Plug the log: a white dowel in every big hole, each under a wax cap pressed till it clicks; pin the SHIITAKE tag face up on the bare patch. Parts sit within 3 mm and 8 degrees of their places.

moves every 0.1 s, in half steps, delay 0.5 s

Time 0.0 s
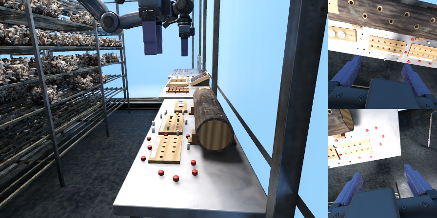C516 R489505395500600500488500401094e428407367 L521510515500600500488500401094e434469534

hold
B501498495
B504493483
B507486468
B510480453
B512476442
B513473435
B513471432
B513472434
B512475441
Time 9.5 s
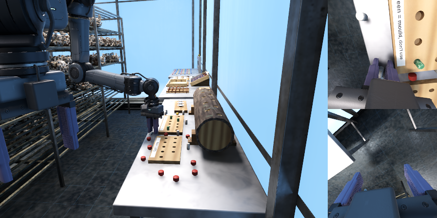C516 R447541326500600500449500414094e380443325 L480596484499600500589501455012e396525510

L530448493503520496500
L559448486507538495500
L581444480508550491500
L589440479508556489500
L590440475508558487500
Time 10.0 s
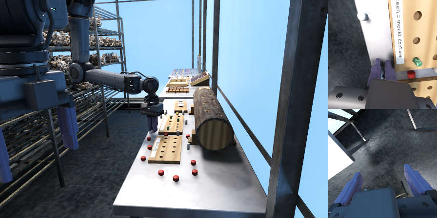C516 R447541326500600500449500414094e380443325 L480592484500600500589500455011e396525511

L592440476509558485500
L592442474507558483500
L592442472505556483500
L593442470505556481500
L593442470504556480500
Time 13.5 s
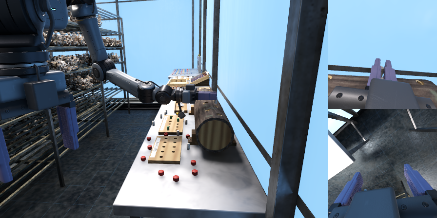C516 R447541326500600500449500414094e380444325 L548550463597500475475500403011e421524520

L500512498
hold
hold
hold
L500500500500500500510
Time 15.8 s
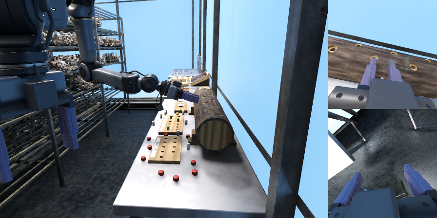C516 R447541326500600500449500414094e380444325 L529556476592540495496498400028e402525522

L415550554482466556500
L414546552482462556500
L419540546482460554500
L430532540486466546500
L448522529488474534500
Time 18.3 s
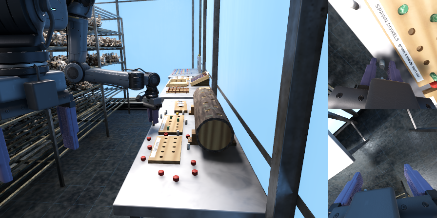C516 R447541326500600500450500414094e380444325 L480592508500600500562500422028e393525508

L502498502
L502480502
L506460501
L528454501498500500500
L557454500
L580450496
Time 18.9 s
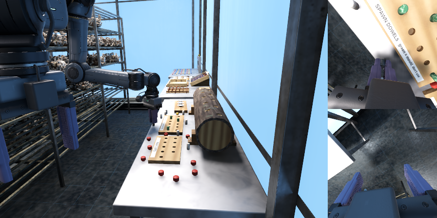C516 R447541326500600500449500414094e380444325 L480592508500600501562501422011e394525509

L590448498500498500500
L592448498500496498500
L592448494503498496500
L592448494503498496500
L592448496503498496500
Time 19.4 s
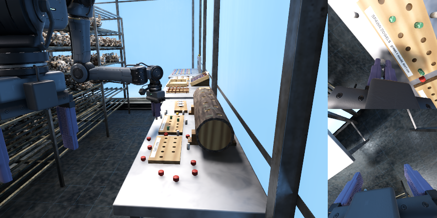C516 R447541326500600500449500414094e380444325 L486582508501600500562500422011e400525515

L592448496503498496500
L592448496502498498500
L592454496500500500500
L589462500498504502500
L571472502495506503500
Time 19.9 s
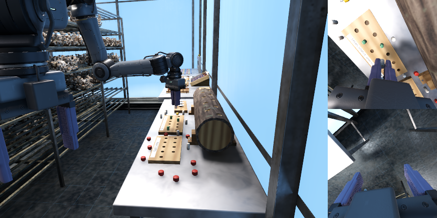C516 R447541326500600500449500414094e380444325 L511568507502600502564500423011e425523519

L548482503495506505500
L524492500
hold
hold
hold
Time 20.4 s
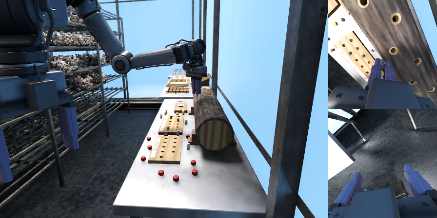C516 R447541326500600500449500414094e380444325 L537555507502600503564501423011e449515514

hold
hold
L500500502
hold
hold
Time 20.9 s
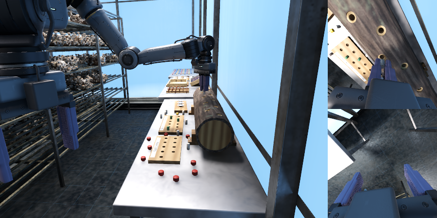C516 R447541326500600500449500414094e380444325 L543552507500600500562500421011e456510511

hold
L502514500
L502526500
L500526498
L500520498
L500516500
L500512500
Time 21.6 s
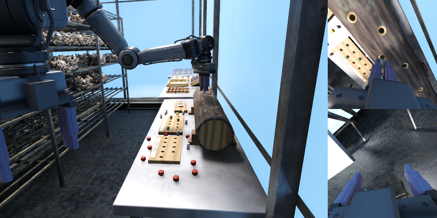C516 R447541326500600500449500414094e380444325 L543552507500600500562500421011e456510511

L500508500
hold
hold
L500500500500500500510
L500500500500500500509
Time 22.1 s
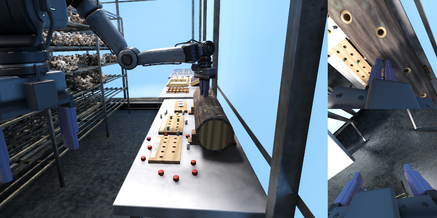C516 R447541326500600500450500414094e380444325 L544558507500600500562500421011e456511509

hold
hold
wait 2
L500498500500500500508
L498482502
L491468506500498498500
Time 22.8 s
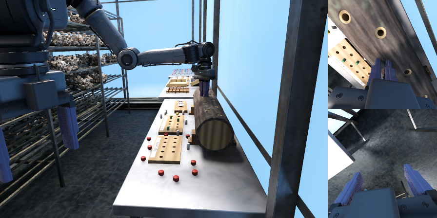C516 R447541326500600500449500414094e380444325 L544559507500600500562500421017e456511509

L469480523503492494500
L446502541503486492500
L428522552503484494500
L427532558501486496500
L429542558500490500500
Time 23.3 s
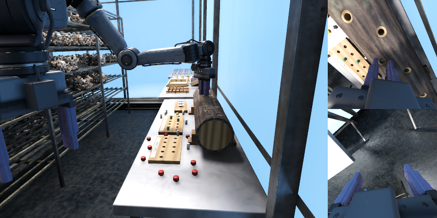C516 R447541326500600500449500414094e380444325 L543557507500600500562500422020e456511510

L433548559500492502500
L437554558497492504500
L437556558497492504500
L437554558497492504500
L433552557499492504500
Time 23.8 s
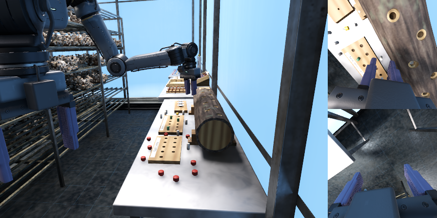C516 R447541326500600500450500414094e380444325 L527560520505600503571498429028e440519519

L433550555499492504500
L436548554499492504500
L450538542500492502500
L466524529
L483512513502498500500
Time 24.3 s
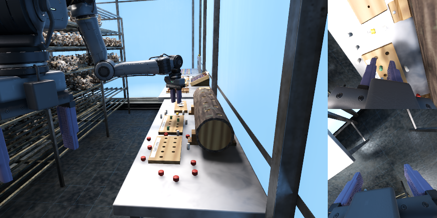C516 R447541326500600500449500414094e380444325 L509575536502600500576498435028e424524517

hold
hold
hold
L502514500
L502528500
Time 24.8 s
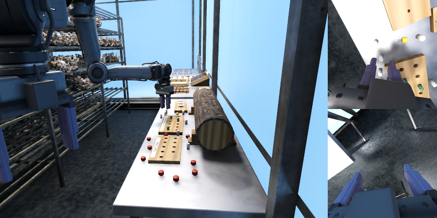C516 R447541326500600500449500414094e380444325 L495585547500600500580500440028e415525513

L502530500
L502526500
L500516500
hold
hold
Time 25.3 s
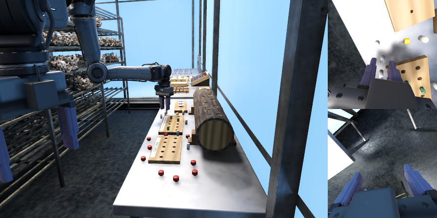C516 R447541326500600500449500414094e380444325 L495587548500600501580500440028e415525513

L500498500500500502472
hold
hold
hold
hold
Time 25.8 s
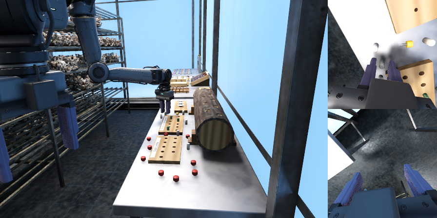C516 R447541326500600500449500414094e380444325 L496592548500600500580500440028e417525510

hold
hold
hold
L500498500
L500480500
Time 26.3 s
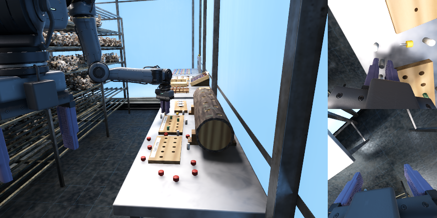C516 R447541326500600500449500414094e380444325 L496591548499600500580501440012e417525510

L506458501
R500500500 L529448497
L557444490498500498500
L576440483500498498500
L583438480502496498500
L585436479502498498500
L587436477502498498500
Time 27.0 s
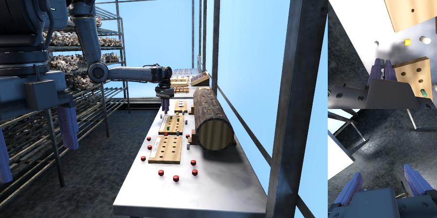C516 R447541326500600500449500414094e380444325 L496587547499600500580501440011e416525513

L587438479
L585440479
L589446477498502500500
L589456479
L572468482496504501500
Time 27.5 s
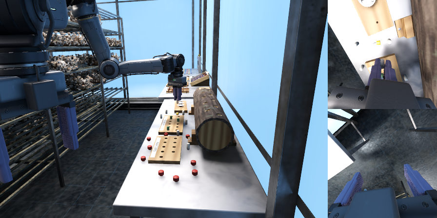C516 R447541326500600500449500414094e380444325 L516570543501600502581500441011e431522521

L549480488
L525492494
hold
hold
L498500500
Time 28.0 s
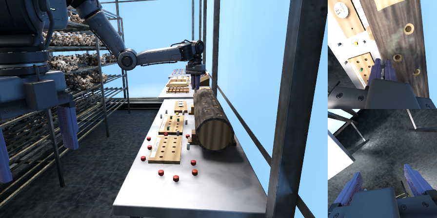C516 R447541326500600500449500414094e380444325 L540555537501600502581501441011e454511522

L500502500
L500514500
L500526498
L502524498
L502518500
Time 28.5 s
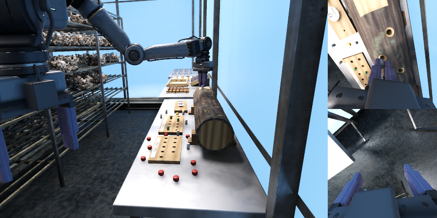C516 R447541326500600500449500414094e380444325 L547553536500600500580500440011e460506520

L500514502500500500500
L498514500
L500508498
L500504500
hold
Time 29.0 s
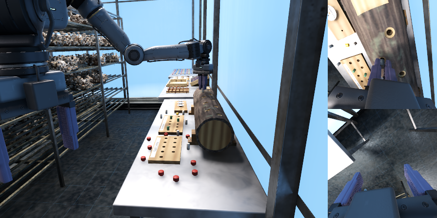C516 R447541326500600500449500414094e380444325 L547557535500600500580500440011e461506519

hold
L500500500500500500510
L500500500500500500509
hold
hold
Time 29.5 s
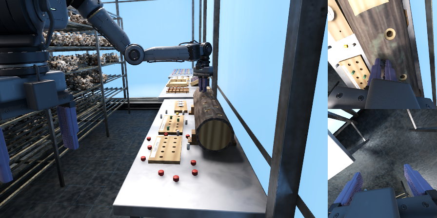C516 R447541326500600500450500414094e380444325 L547559536500600500580500440011e461506518

hold
hold
L500496500500500500508
L496480501
L487468506
L460484517502496498500
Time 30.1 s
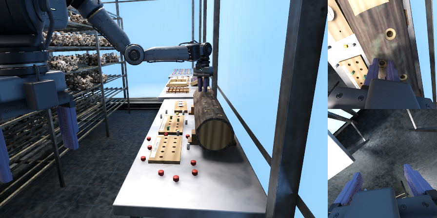C516 R447541326500600500449500414094e380444325 L547559536500600500580500440020e461506518

L432508529503494496500
L414532536502494498500
L414544539502494498500
L418554540500494500500
L418562538498496502500
L420564537497500504500
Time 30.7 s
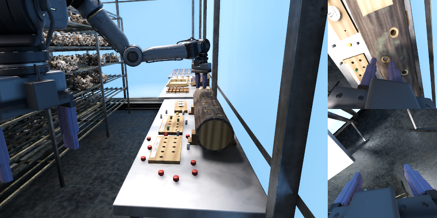C516 R447541326500600500449500414094e380444325 L543555537501600501581500441028e457509521

L420562537497502504500
L420560537
L423556535500500502500
L436546527
L458530519
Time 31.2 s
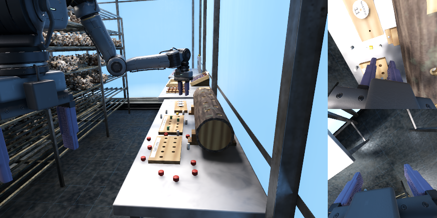C516 R447541326500600500449500414094e380444325 L520567548502600502584499445028e435520523

L480516509
hold
hold
hold
L500514500
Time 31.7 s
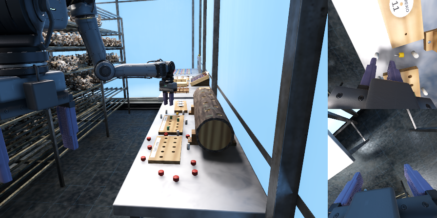C516 R447541326500600500449500414094e380444325 L499583557500600500583500444028e422524517

L502526500500502500500
L502530500
L502526500
L500516500
hold
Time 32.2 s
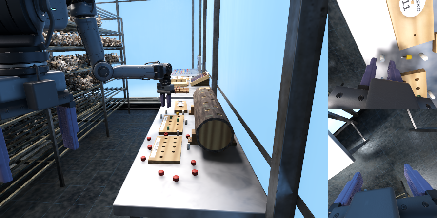C516 R447541326500600500449500414094e380444325 L497585558500600500583500445028e420525516

hold
L500500500500500500472
hold
hold
hold
